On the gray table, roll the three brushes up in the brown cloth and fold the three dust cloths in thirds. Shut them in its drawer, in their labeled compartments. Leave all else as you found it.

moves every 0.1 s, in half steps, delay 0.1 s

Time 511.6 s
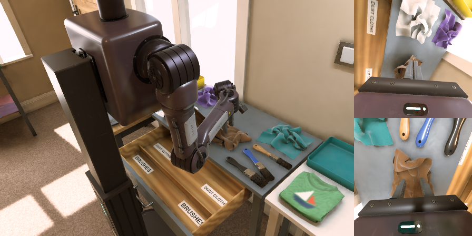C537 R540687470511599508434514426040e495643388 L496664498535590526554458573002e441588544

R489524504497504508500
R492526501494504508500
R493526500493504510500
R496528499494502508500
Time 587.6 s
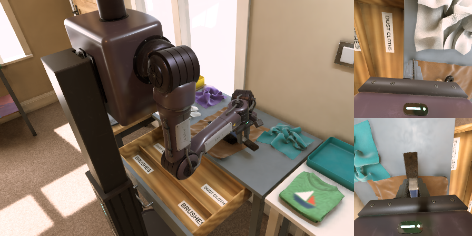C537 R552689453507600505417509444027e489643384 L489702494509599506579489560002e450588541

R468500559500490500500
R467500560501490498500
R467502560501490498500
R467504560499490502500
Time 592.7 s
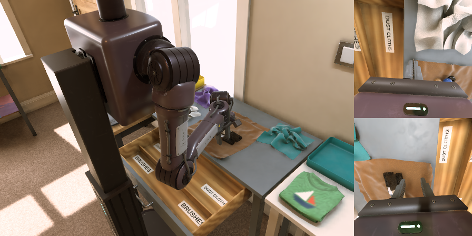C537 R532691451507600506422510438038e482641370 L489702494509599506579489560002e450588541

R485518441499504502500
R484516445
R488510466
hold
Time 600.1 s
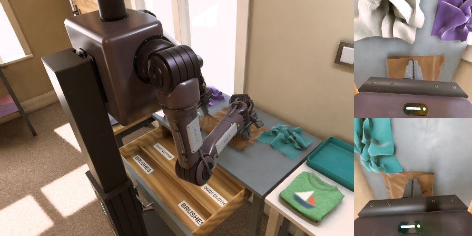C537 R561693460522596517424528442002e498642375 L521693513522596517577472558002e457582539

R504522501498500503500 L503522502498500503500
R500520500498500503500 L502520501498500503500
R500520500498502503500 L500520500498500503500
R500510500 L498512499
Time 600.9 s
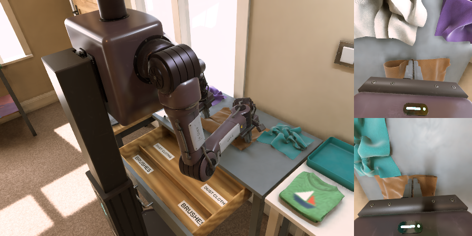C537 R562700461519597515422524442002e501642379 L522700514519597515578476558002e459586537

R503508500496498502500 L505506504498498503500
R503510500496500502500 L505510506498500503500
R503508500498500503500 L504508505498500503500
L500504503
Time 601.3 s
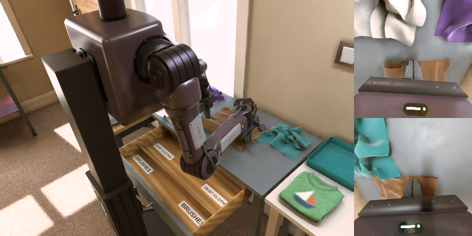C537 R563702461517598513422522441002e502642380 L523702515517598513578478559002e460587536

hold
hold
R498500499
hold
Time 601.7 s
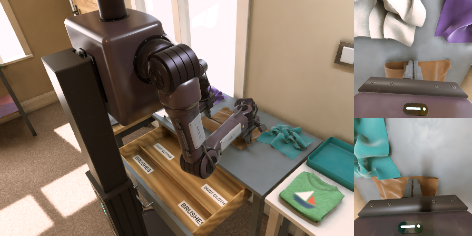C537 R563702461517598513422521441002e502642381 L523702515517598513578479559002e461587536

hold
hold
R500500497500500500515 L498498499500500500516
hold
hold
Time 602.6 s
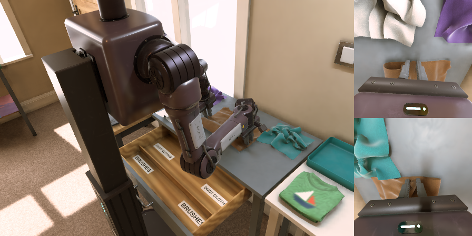C537 R563702461517598513422521441017e502642381 L523702515517598513578479559018e461587536

hold
L498500499
hold
hold
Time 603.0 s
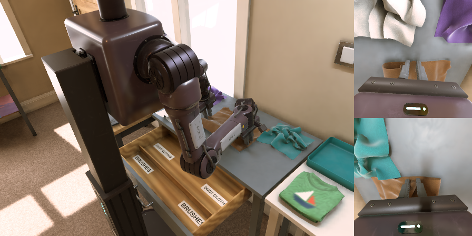C537 R563702461517598513422521441017e502642381 L523702515517598513578479559018e461587536

hold
hold
hold
hold
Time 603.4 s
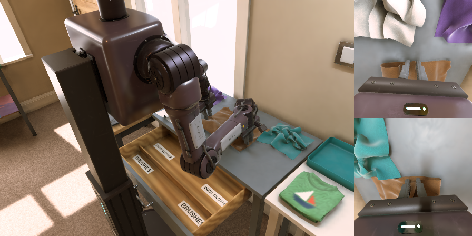C537 R563702461517598513422521441017e502642381 L523702515517598513578479559018e461587536

R506496505 L505494504
R514492511500502500500 L510490507500502500500
R514488511 L510486507
R508486509 L508484506
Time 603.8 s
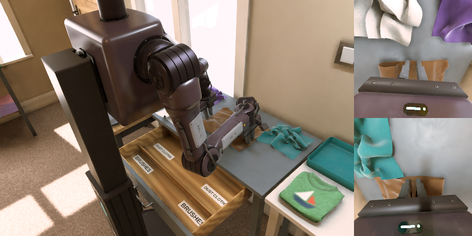C537 R566701463517598512422521441017e503642384 L525701517517598512578479559018e461586536

R505482506 L506482505
R506482505 L506482505
R509482504 L508482506
R510480507 L511482506
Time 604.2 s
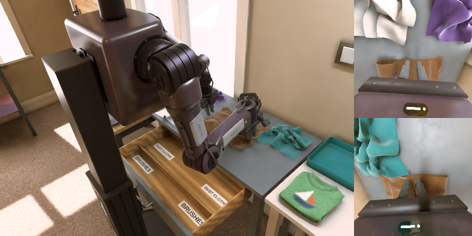C537 R567697465517598513422521441017e504642386 L527697518517598512578479559018e461584536

R510480507 L511480506
R508480509 L511480506
R508480509 L511480506e510486497
R508482506 L509482504
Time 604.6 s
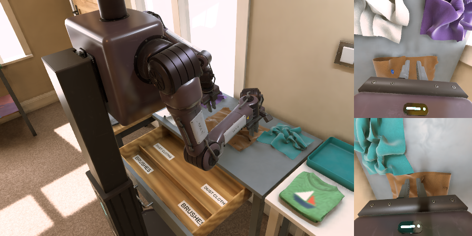C537 R569694467517598513422521441017e505641388 L529694520517598512578479559018e462583536

R504490501 L503488502
R500496500
L498498499
hold
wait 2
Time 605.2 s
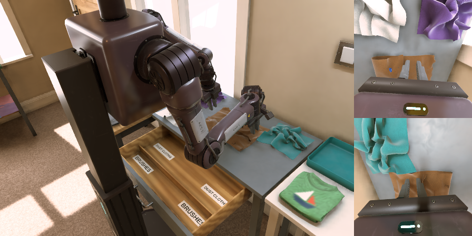C537 R570692467517598512422521441017e505641390 L530692520517598512578479559018e463581536

R516498512500500500516 L516498509500500500516
R531496526 L535498520
R539496532 L543498526
R537498531 L542498524
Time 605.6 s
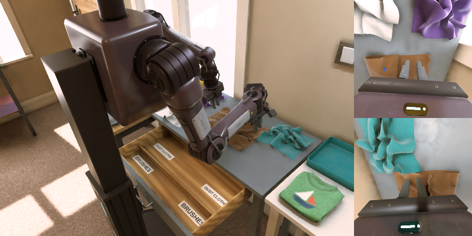C537 R575692471517598512422521441020e509640393 L536692523516598512578479559025e465581535

R535496530 L540496523500498500500
R535496530500500500500 L539498522
R535508530498500503500 L540510523498500503500
R533520530496500505500 L540522520496500505500
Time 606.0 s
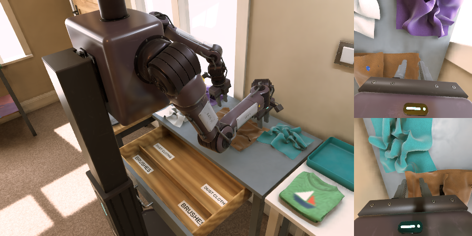C537 R583692478516598512422520441033e517636401 L545692529516598512578480559034e470583530

R519516517 L524516511498500503500
R505504504 L506504502
hold
hold
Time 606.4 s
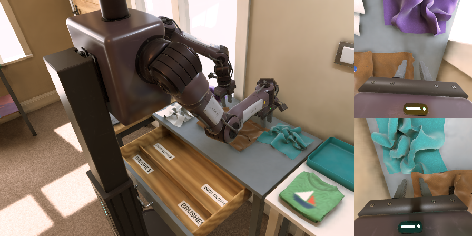C537 R588695482514599510421517441033e522632407 L550695531513599510579483560034e477587523

hold
hold
R500500500
R499500502
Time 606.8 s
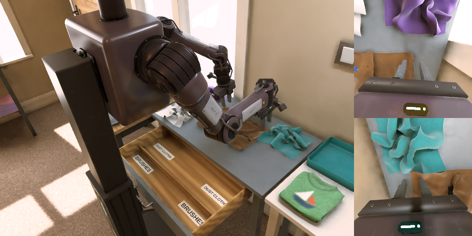C537 R587695482514598510421517441033e522632406 L550695531513599510579483560034e476587523

R497498500
hold
hold
hold
R468490499498500503540
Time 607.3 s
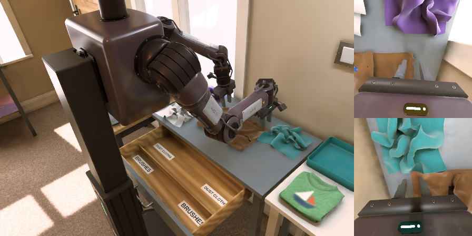C537 R587695482514598511421518441033e522632407 L550695531514599510578483560034e476587523

R440482497495500506540
R427480497495500506540
R428480498495500506540
R428480498495500506540
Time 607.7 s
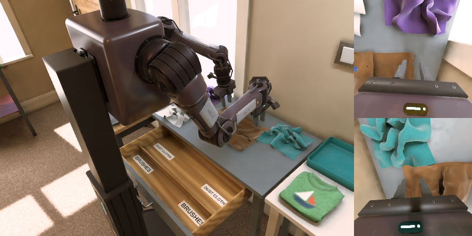C537 R577692482511599508421513440042e516635406 L550695531513599510579483560034e476587523

R432482496495500506540
R431494495495500506539
R429506491495500506500
R427512490495500506500
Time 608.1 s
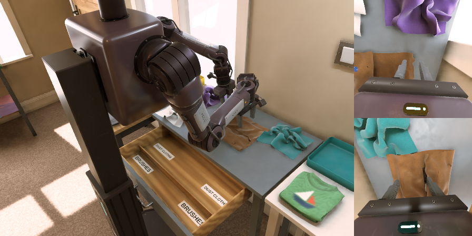C537 R560689481506600504420507440086e506639403 L550695531513599510578483560034e476587523

R429512491495500506500
R429512491495500506500
R435510493495500506500
R459506494
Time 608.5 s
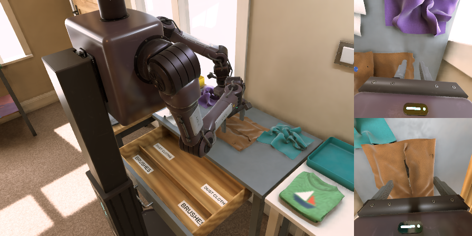C537 R544692479501600501420501440110e499641400 L550695531514599510578483560034e476587523

hold
R500500497
hold
hold
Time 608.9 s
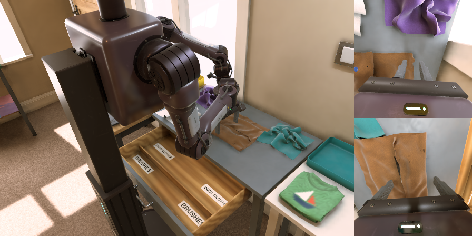C537 R541693479500600500420500440110e498641400 L550695531514599510578483560034e477587523

hold
R497498498
hold
hold
R500498497
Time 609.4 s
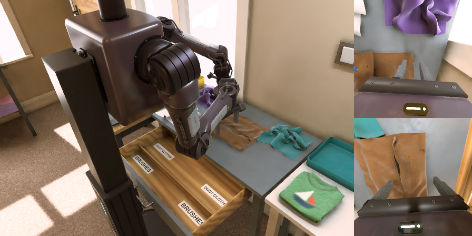C537 R541693479500600500420500440110e498641400 L550695531514599510578483560034e476587523

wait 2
R498500499
R498506499
R498510499
R500510497
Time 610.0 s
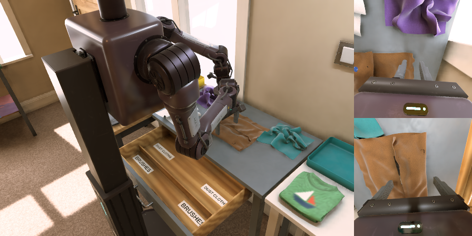C537 R541694479500600500420500440110e498641400 L550695531514599510578483560034e476587523

R500508497
R498510499
R498510499
R498510499
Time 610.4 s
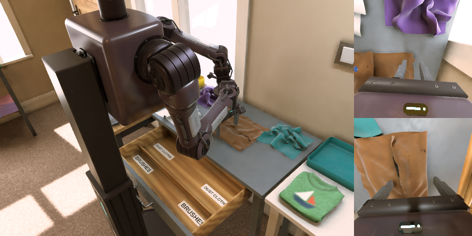C537 R541697479500600500420500440110e499641399 L550695531514599510578483560034e476587523

R498510499
R498510499
R498510499
R498510496
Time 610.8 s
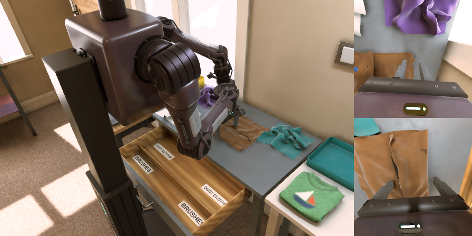C537 R541699479500600500420500440110e500641399 L550695531514599510578483560034e476587523

R498510496
R498510499
R498508499
R498508499
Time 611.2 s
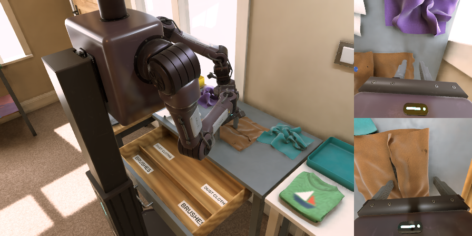C537 R541701479500600500420500440110e500641399 L550695531514599510578483560034e476587523

R498506499
R498502499
hold
hold
R500498497500500500497
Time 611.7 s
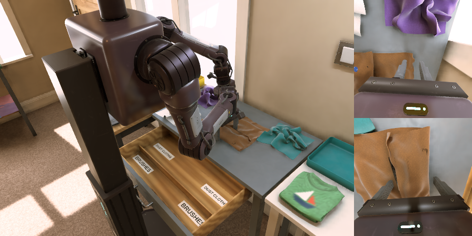C537 R541703479500600500420500440110e500641399 L550695531514599510578483560034e476587523

R500498497500500500496
R497498498500500500509
hold
hold
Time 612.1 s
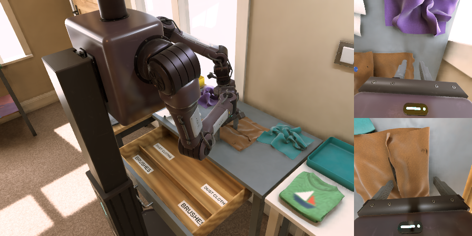C537 R541702479500600500420500440106e500641399 L550695531514599510578483560034e476587523

R498498499500500500497
hold
hold
R500500497500500500497
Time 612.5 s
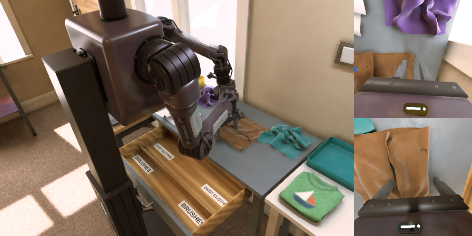C537 R541702479500600500420500440108e500641399 L550695531514599510578483560034e476587523

R500500497500500500497
hold
hold
R498498499501500498497
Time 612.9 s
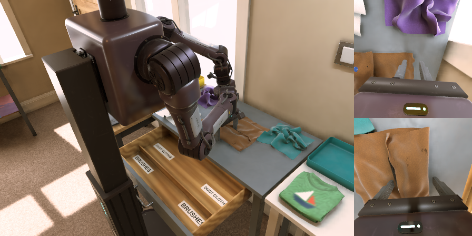C537 R541703479500600499420499440099e500641399 L550695531514599510578483560034e476587523

R498498499501500498497
hold
hold
R498498499500500500497
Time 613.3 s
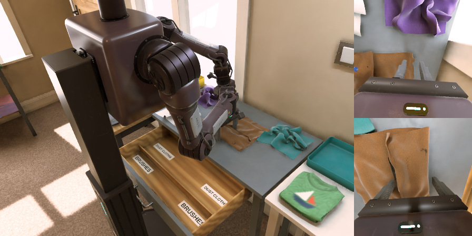C537 R541703479500600500420500440096e500641398 L550695531514599510578483560034e476587523

R498498499500500500497
hold
hold
R500498497500500500496
hold
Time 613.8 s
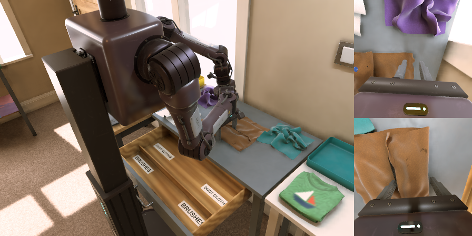C537 R541702479500600500420500440092e500641398 L550695531514599510578483560034e476587523

R498500499500500500497
hold
R498498499500500500497
hold
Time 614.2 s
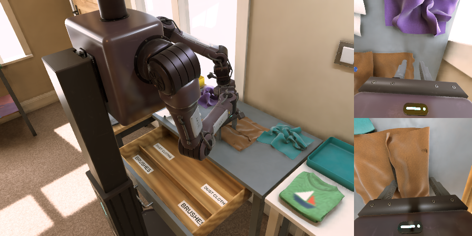C537 R541703479500600500420500440087e500641398 L550695531514599510578483560034e476587523

R498498499500500500497
hold
R498498499500500500497
hold
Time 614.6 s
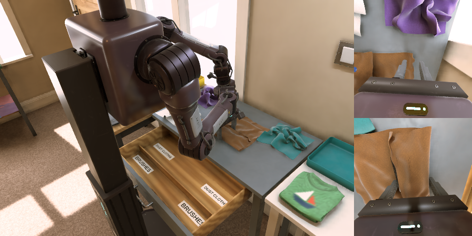C537 R541702479500600500420500440081e500641399 L550695531514599510578483560034e476587523

R500498497500500500497
hold
R497500498
R497500498
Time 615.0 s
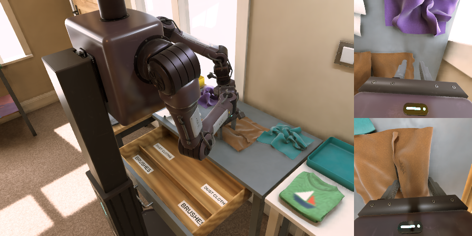C537 R541702479500600500420500440078e500641399 L550695531514599510578483560034e476587523

hold
R498498496
hold
hold
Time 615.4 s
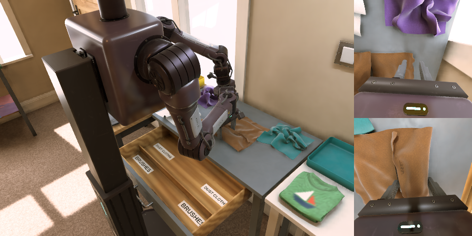C537 R540702478500600500420500440078e500641398 L550695531514599510578483560034e476587523

R497498498
hold
hold
hold
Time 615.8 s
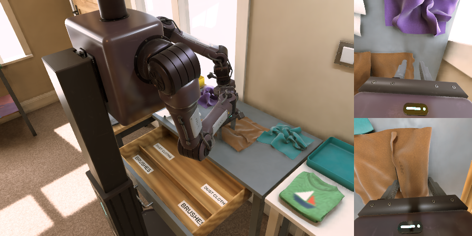C537 R540702478500600500420500440078e500641398 L550695531514599510578483560034e476587523

hold
R498500496501500498497
R495500496503500500496
R495500496502500501509
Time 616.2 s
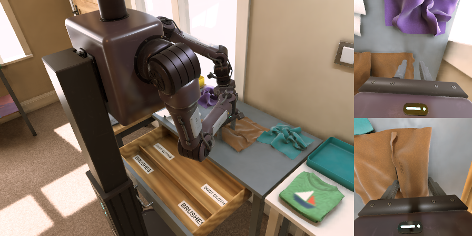C537 R540703478500600500420500440078e500641398 L550695531514599510578483560034e476587523

R497498498
R495498496
hold
R495500496500498500497
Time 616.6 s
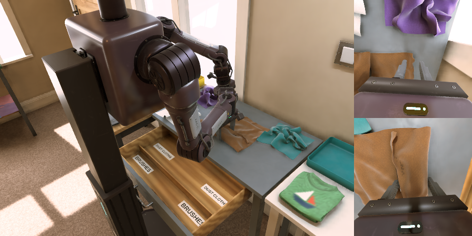C537 R539703478500600500420500440074e499641397 L550695531514599510578483560034e476587523

R496500495500498500497
R495500494
hold
hold
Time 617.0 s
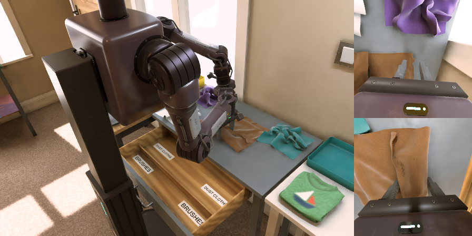C537 R539703477500600501421500439074e499641396 L550695531514599510578483560034e476587523

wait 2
R498500499500500500496
R497500498500500500509
hold
R498500499
hold
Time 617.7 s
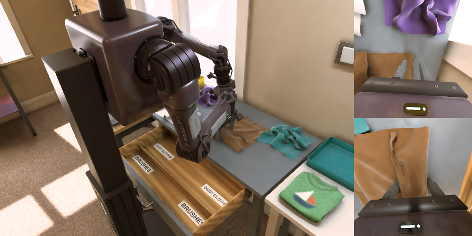C537 R539703477500600500421500439074e499641396 L550695531514599510578483560034e477587523

hold
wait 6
R498500499501500498518
hold
hold
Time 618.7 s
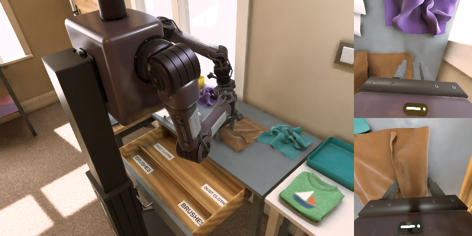C537 R539703477500600501421501439074e499641396 L550695531514599510578483560034e477587523

hold
hold
hold
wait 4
R500476497
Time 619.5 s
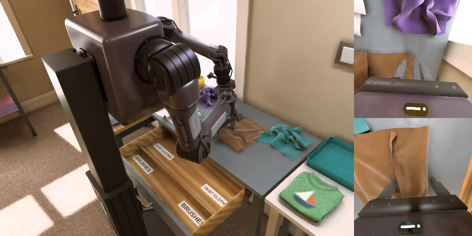C537 R539703477500600501421501439092e499641396 L550695531514599510578483560034e476587523

R500454497499502502500
R498448499
R498454499
R498470499498500499500
